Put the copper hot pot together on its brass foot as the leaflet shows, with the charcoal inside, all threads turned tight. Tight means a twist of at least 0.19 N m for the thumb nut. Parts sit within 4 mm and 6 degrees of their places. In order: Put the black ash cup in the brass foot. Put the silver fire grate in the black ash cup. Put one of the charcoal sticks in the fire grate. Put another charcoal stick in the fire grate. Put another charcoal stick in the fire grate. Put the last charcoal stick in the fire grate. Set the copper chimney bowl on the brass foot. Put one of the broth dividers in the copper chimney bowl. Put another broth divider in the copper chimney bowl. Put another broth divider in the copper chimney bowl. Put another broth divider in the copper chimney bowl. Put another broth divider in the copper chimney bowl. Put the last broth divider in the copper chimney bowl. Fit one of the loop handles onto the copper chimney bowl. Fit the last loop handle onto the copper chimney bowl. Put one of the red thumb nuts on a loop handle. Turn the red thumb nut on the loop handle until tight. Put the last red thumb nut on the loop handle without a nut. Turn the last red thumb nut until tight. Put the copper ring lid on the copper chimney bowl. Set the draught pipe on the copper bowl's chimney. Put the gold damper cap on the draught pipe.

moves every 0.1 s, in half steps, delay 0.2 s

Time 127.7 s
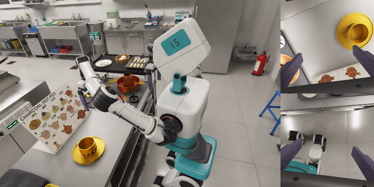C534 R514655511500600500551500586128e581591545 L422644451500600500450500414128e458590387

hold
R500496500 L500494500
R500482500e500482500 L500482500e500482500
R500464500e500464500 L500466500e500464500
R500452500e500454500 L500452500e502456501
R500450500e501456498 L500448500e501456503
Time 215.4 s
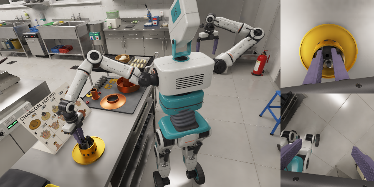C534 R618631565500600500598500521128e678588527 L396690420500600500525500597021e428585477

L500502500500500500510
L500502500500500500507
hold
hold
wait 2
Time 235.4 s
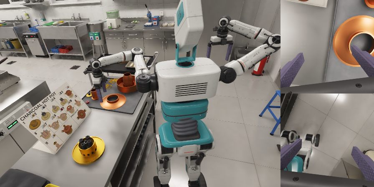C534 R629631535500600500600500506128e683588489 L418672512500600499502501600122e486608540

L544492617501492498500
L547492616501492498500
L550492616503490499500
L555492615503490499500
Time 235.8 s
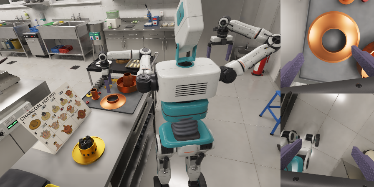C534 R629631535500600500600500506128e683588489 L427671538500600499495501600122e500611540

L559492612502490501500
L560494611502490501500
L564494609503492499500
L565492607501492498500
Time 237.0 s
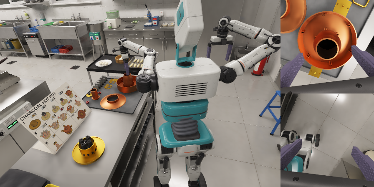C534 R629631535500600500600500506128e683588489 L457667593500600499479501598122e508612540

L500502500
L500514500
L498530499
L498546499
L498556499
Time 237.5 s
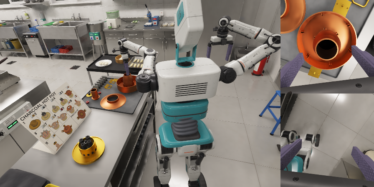C534 R629631535500600500600500506128e683588489 L457668593500600500479500598122e509612540

L500560500
L500558500
L500552500
L500544500
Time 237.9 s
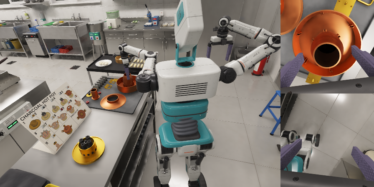C534 R629631535500600500600500506128e683588489 L457680593500600500479500598122e510618540

L500534500
L500526500
L500514500
hold
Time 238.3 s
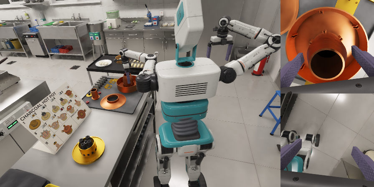C534 R629631535500600500600500506128e683588489 L457690592500600500479500598122e510623540

hold
L500500500500502500460
L500500500500502500460
L500500500500500500460
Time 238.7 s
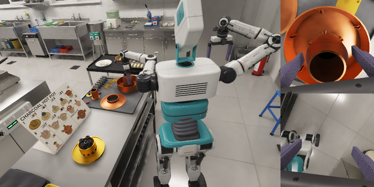C534 R629631535500600500600500506128e683588489 L457691592500600500479500598122e510624540

hold
L500500500500500500460
L499500502500500500490
L499500502500500500490
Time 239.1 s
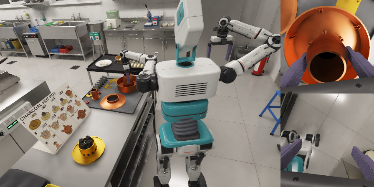C534 R629631535500600500600500506128e683588489 L457691592500600500480500598093e510624540

L500500500500500500490
hold
hold
hold
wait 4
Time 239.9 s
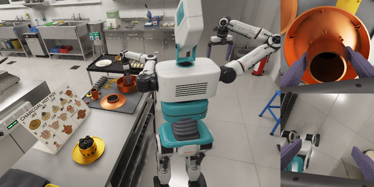C534 R629631535500600500600500506128e683588489 L457691592500600500479500598093e510624540

Re501500498 L499500502e500478500
Le498460499
Le497456498
Le494462498
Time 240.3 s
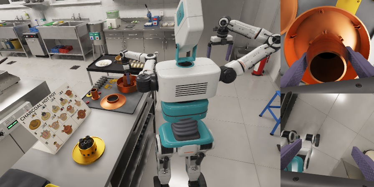C534 R629631535500600500600500506128e683588489 L457691592500600500479500598093e510622540

Le489460498
Le488460497
Le486460495
L500490500e486460495
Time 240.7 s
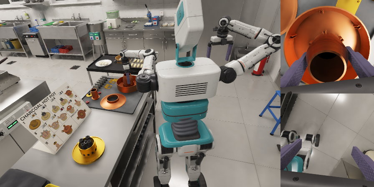C534 R629631535500600500600500506128e683588489 L456691592500600500480500598093e509613540

L502476501e490464493
L498450496
L495420487502498501500
L488418461502490501500
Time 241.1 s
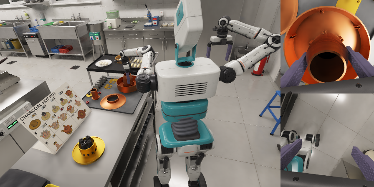C534 R629631536500600500600500506128e683588489 L457690592501600499480501598093e506606539

L479434428502480501500
L468456404500472500500e524446475
L466466397500470500500e506432470
L467470396498472499500e489422463
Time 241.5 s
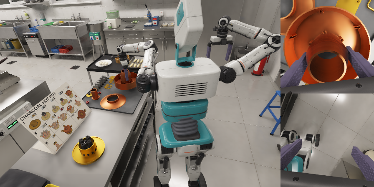C534 R629631535500600500600500506128e683588489 L453677581500600501469499595093e510596535

L468470397497474501500e484428463
L470472395498474499500e490446469
L468472397500472500500e492462476
L468472397500472500500e490468479
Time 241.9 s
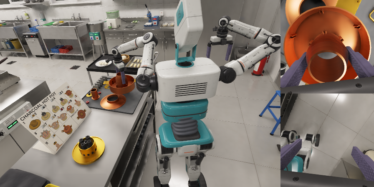C534 R629631535500600500600500506128e683588489 L446672559500600500450500587093e510581528

L468472397499474502500e487472479
L467472398499472502500e482472480
L467472398497472501500e476474482
L467474396498472499500e468476483
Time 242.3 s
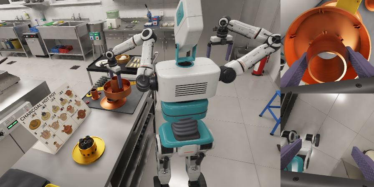C534 R629631535500600500600500506128e683588489 L440669539500600501435500576093e508574523

L467478396500472500500e463476483
L467480396499472502500e459476479
L467482396499474502500e456488490
L467486396499472502500e448494494
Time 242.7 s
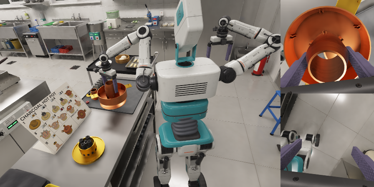C534 R629630535500600500600500506128e683588489 L432665513501600501418500558093e502568519

L467490396499472502500e441490487
L467492396497472501500e434488477
L467492396497472501500
L466492397499472502500
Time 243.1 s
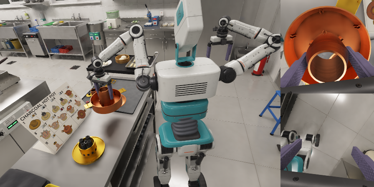C534 R629631535500600500600500506128e683588489 L425664491500600501408500540093e490565516

L465492394499472502500
L465492394499472502500
L465492394497472501500e426500452
L466490397497472501500e428504449
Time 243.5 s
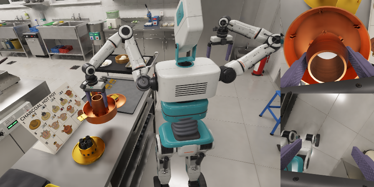C534 R629631535500600500600500506128e683588489 L418664468501600501402500519093e474563509

L464490396499472502500e430508446
L464490396498472503500e431512441
L465492394496474502500e435516439
L468492401497474501500
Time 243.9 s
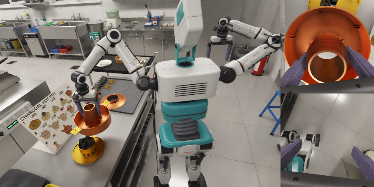C534 R629631535500600500600500506128e683588489 L411664445501600501400501497093e457564497

L473490412499476502500e443534456
L478488429498482503500e451538472
L485490451496488502500e465532484
L492490473497492501500e478522493
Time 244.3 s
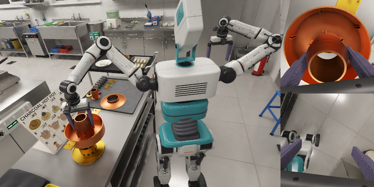C534 R629630535500600500600500506128e683588489 L405665424501600502402501478093e443569484

L498488489
L498488499
hold
L502490501
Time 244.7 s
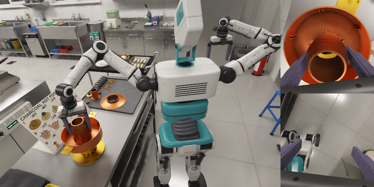C534 R629630535500600500600500506128e683588489 L403665419500600500404500474093e437574481

hold
hold
L504488501
hold
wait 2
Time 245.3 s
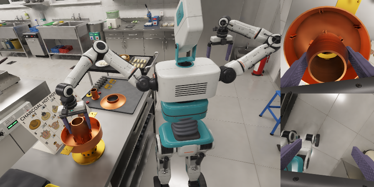C534 R629630535500600500600500506128e683588489 L403664419500600500404500474093e438574481

L503498499
L503504499
L504506501
L502504501
hold
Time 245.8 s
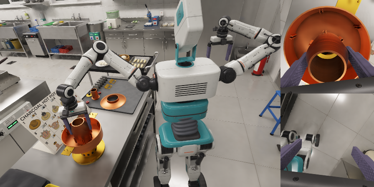C534 R629630535500600500600500506128e683588489 L403666419500600500404500474093e437574481

hold
hold
L503492499
L501498498
L500502500
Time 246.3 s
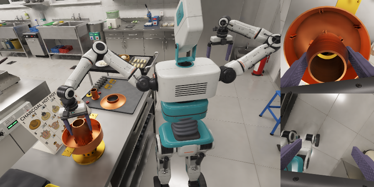C534 R629630535500600500600500506128e683588489 L403668419500600500404500474093e437575481

L502502501
L502502501499498502500
L502502501
L502502501
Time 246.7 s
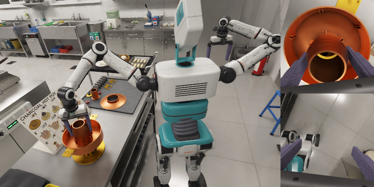C534 R629630535500600500600500506128e683588489 L403670419500600500404500474093e436575481

L503502499
L503502499
L503500499
L502500501
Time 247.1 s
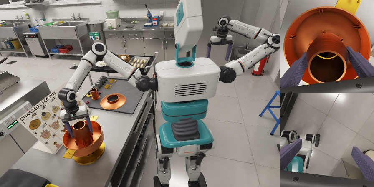C534 R629630535500600500600500506128e683588489 L403672419500600500404500473093e436576481

L502502501
L502502501
L502502501e492512504
L502500501e490518508
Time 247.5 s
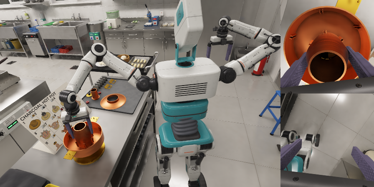C534 R629630535500600500600500506128e683588489 L403675419500600500404500473093e435577480

L503502499e491516506
L501502498e494508501
L502500501
L502496501
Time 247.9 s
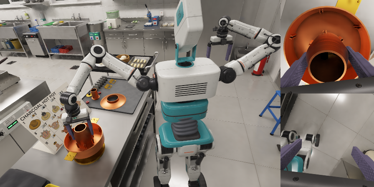C534 R629631535500600500600500506128e683588489 L403677419500600500404500473093e433580481

hold
hold
L502492501
hold
hold
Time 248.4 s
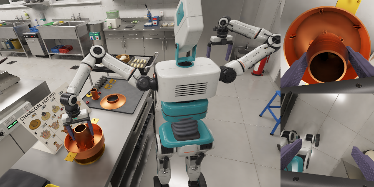C534 R629631535500600500600500506128e683588489 L403678419500600500404500473093e433580481

L500492500
L502490501
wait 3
L501498498500500500516
hold
hold
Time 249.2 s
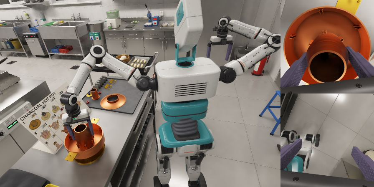C534 R629630535500600500600500506128e683588489 L403678419500600500404500473093e433580481

hold
hold
hold
hold
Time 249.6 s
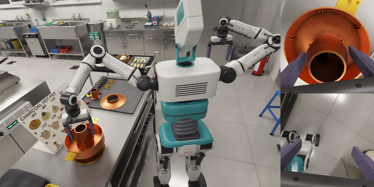C534 R629631535500600500600500506128e683588489 L403677419500600500404500473109e433580481

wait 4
L499502502
L497502501
hold
hold
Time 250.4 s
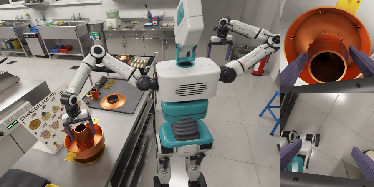C534 R629631535500600500600500506128e683588489 L403678419500600500404500473109e433580481

hold
L500486500
L500468500
L500442500
L500424500
